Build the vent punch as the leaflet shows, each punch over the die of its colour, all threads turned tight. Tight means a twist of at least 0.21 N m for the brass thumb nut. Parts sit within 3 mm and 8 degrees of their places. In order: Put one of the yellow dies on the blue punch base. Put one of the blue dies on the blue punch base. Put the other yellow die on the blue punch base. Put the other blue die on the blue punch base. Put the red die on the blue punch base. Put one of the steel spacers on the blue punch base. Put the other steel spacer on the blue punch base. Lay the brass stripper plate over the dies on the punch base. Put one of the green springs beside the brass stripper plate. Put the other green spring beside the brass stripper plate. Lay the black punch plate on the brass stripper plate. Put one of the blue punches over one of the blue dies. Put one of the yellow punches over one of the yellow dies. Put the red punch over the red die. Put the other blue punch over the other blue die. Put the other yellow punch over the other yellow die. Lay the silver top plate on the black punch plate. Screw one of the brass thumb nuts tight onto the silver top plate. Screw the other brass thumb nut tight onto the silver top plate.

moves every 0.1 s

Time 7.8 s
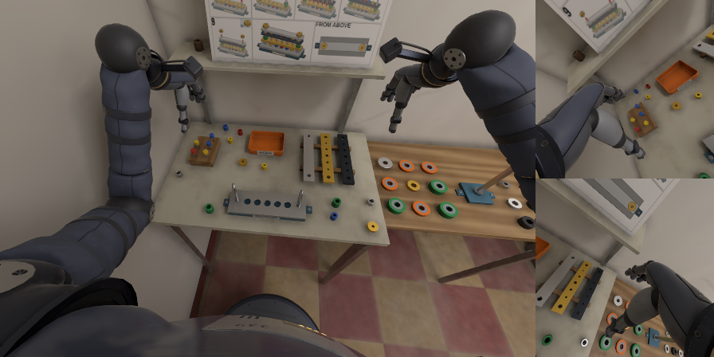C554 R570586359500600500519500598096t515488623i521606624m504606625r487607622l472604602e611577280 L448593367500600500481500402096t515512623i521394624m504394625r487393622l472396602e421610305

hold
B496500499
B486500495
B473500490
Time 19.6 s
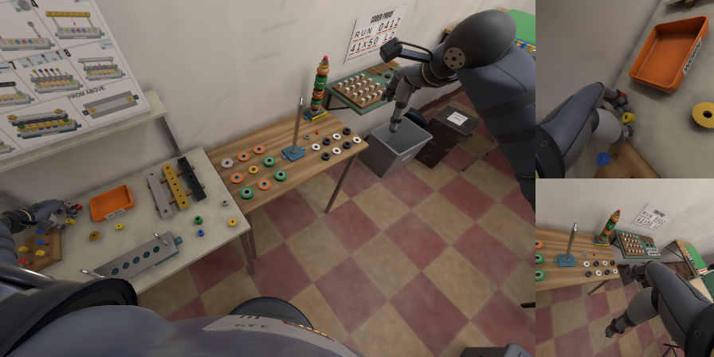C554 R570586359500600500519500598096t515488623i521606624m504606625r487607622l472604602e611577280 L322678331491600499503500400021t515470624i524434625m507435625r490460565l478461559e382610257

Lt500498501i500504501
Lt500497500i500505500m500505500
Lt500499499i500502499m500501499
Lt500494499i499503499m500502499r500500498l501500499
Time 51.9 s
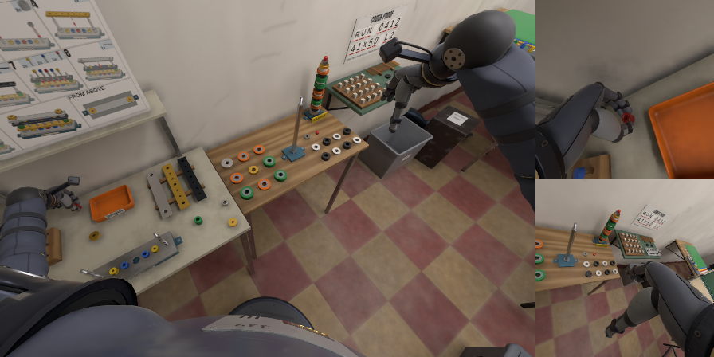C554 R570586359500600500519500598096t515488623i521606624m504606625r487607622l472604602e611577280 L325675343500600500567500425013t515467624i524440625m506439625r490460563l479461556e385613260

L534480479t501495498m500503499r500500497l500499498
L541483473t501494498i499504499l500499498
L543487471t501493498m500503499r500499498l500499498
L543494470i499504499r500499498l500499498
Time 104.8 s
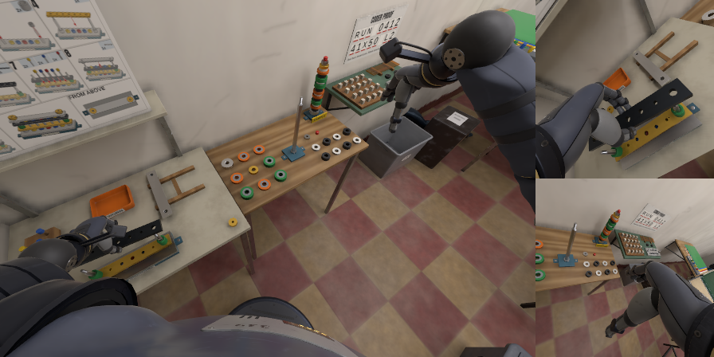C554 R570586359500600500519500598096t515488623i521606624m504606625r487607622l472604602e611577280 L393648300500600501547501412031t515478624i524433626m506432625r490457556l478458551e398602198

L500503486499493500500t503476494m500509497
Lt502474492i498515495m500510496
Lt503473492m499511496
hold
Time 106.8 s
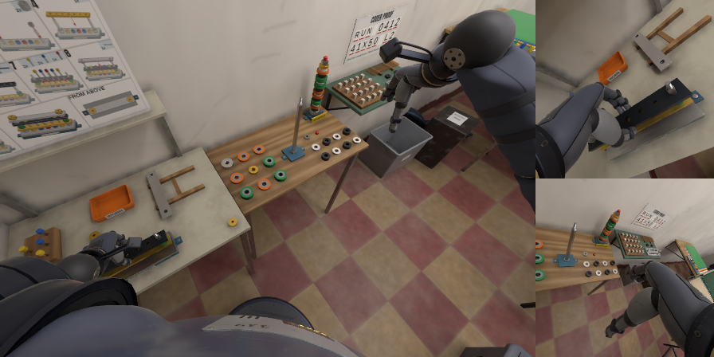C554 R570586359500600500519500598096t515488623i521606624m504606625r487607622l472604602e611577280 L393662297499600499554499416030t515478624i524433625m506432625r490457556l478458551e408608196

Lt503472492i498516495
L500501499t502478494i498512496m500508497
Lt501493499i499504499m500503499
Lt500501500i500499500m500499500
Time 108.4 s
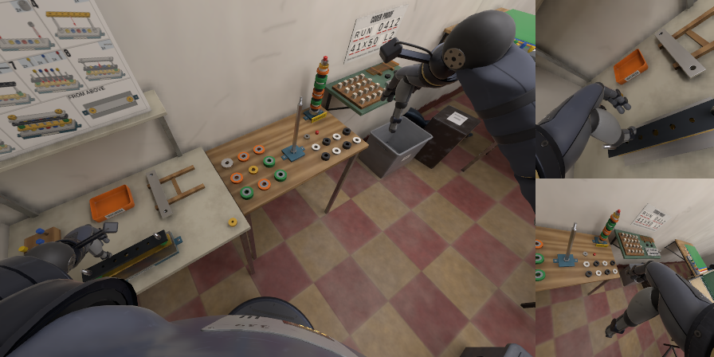C554 R570586359500600500519500598096t515488623i521606624m504606625r487607622l472604602e611577280 L378655300500600499566499425031t515477624i524431626m507431625r490460566l479461560e401608202

L447495509501482500500t501485497i499508498m499507498r500500498l500500498e487509523
L447499508501482500500t500497500i500502500m500502500r500500499l500500499
L447502507500482501500t501490498i499505499m500506498r500500498l500500499
L447505506500482501500t499506502i500496501m500497501r500500501l500500501
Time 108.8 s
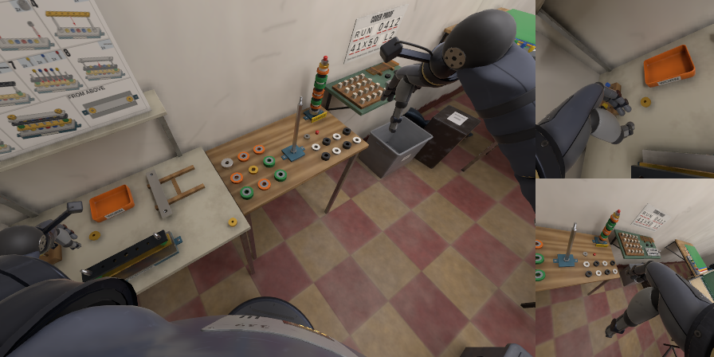C554 R570586359500600500519500598096t515488623i521606624m504606625r487607622l472604602e611577281 L355655304501600499584499445017t516468623i523436625m506436624r490460565l479461558e395611212

L447507507500482501500t499506501
L447508507500482501500e485503531
L447509507500482501500
L450511507500483501500
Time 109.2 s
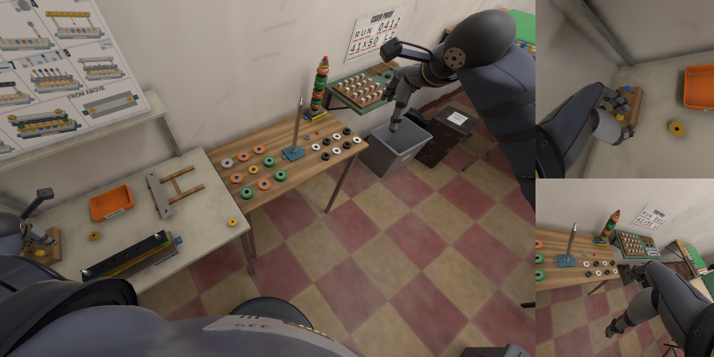C554 R570586359500600500519500598096t515488623i521606624m504606625r487607622l472604602e611577280 L332658307501600500595499470026t515474624i523433625m506433625r490460566l479461559e389613226

L460512506500486501500
L472512505500490501500
L485508502500494501500
hold
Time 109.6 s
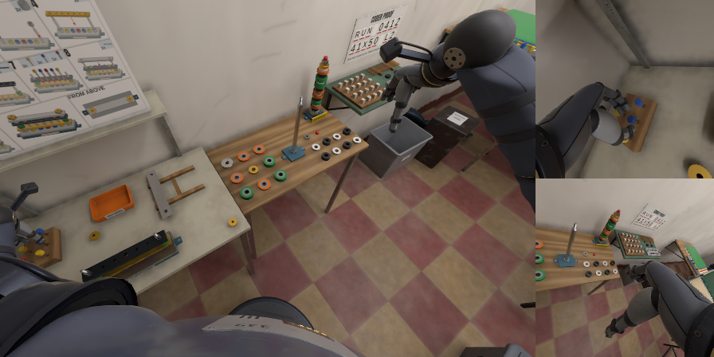C554 R570586359500600500519500598096t515488623i521606624m504606625r487607622l472604602e611577280 L319663309501600500599499485027t515474624i523433625m506433625r490460566l479461559e387614236

hold
hold
L501503499
L502507499
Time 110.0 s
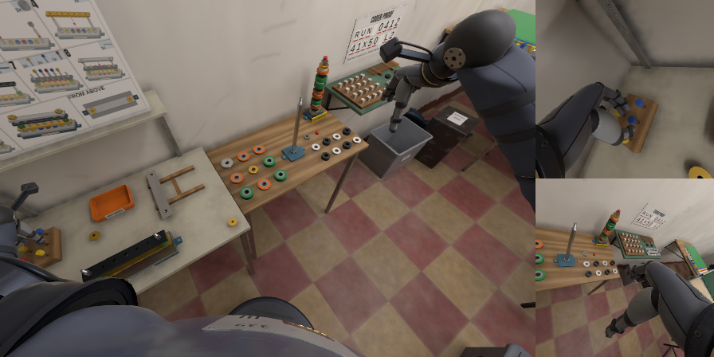C554 R570586359500600500519500598096t515488623i521606624m504606625r487607622l472604602e611577280 L319663309500600500599500486027t515474624i523433625m506433625r490460566l479461559e387614236

L501509499
L500508500t500497500i500503500m500503500
L500506500t501496500i500502500m500502500r500500499
L500504500t500498500i500502500m500502500r499500500
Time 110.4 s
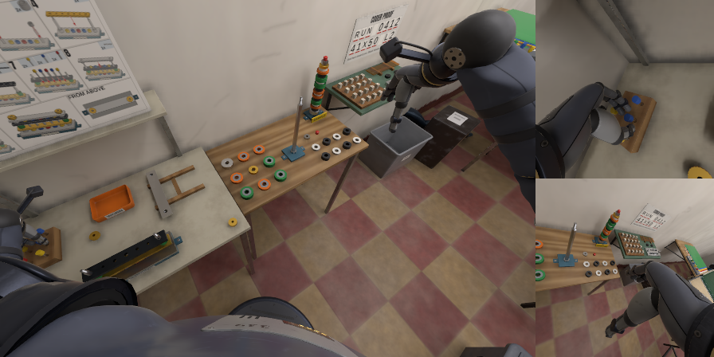C554 R570586359500600500519500598096t515488623i521606624m504606625r487607622l472604602e611577280 L319666309500600500599500486022t515472624i523435625m506435625r490460566l479461559e388615237

Lt500497500i500502500m500502500
Lt500501500i501500500m501500500
Lt500498500i500504500m500504500
Lt500496500i500505500m500505500
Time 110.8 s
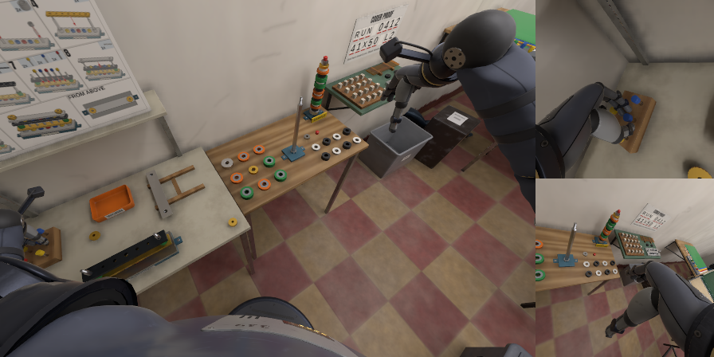C554 R570586359500600500519500598096t515488623i521606624m504606625r487607622l472604602e611577280 L319667309500600500599500486018t515470624i524437626m506437625r490460566l479461559e388615237

Lt500496500i500505500m500505500
Lt500496500i500505500m500505500
Lt500496500i500505500m500505500
Lt500501500i500506500m500501500
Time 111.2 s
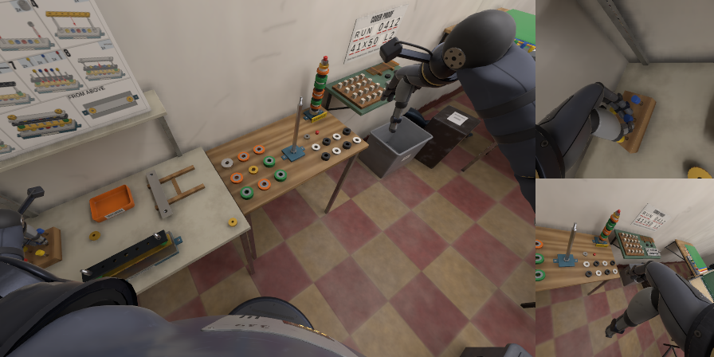C554 R570586359500600500519500598096t515488623i521606624m504606625r487607622l472604602e611577280 L319667309500600500599500486010t515467625i524443626m507442626r490460566l479461559e388615237

Lt500496499i500502499m500502499
Lt501491497i499502498m500503498r500500497l500500498
L501499500l501500497
L501492500t501494498m500502499r500500497
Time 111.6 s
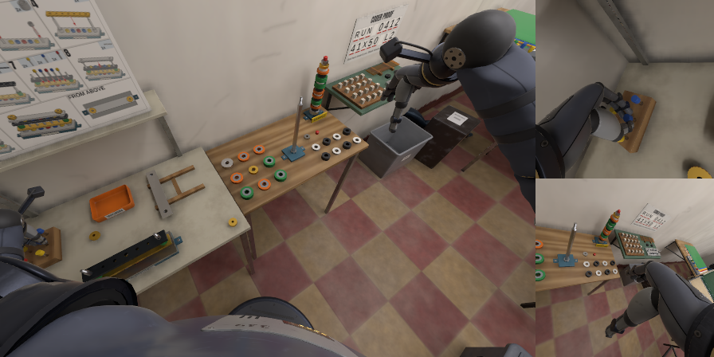C554 R570586359500600500519500598096t515488623i521606624m504606625r487607622l472604602e611577280 L320666309500600500599500486009t515466624i524442625m507442625r490460563l479461557e388615236

L500485500t500495499r500500497l501499498
L500480500m499503499l500500498
L502480499r500500497l500500498e495494495
L513485498500499500500t500494498r500499498l500499498e500498492
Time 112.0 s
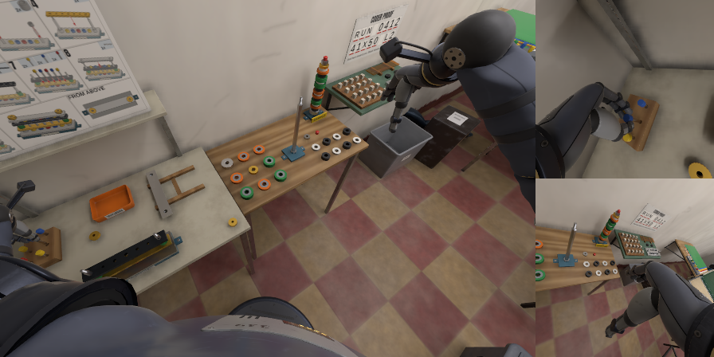C554 R570586359500600500519500598096t515488623i521606624m504606625r487607622l472604602e611577280 L320659308500600500599500486009t515466624i524442625m506442625r490460560l478460554e386613235

L527490496500498500500r500499498e509505488
L539492493500497500500t500494498m500503498l500499498e515509485
L546491492500496500500t500493498i499504499m500504498r500499498
L549491491500496500500l500499498
